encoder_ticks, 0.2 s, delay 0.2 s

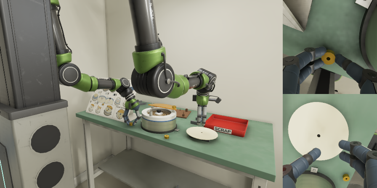R joints 10 5 87 22 -58 145, 559 -266 99, 0 0 -100, -94 -33 0, 31, tips 0 -25 145, 12 24 147, -12 24 147. L joints -6 3 78 36 -70 104, 481 127 27, -3 5 -100, 29 -96 -6, 14, tips 0 16 145, 12 -15 147, -12 -16 146. Torso joints 826. Base. Camera -274 -501 409, 79 58 -20, 59 -81 -1
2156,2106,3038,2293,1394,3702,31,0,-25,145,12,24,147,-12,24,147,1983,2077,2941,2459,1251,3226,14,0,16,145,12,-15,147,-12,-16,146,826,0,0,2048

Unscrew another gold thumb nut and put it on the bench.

2156,2107,3038,2293,1394,3703,31,0,-24,145,12,24,147,-12,24,147,1984,2082,2917,2465,1267,3212,0,0,8,142,12,-7,144,-12,-11,144,826,0,0,2048
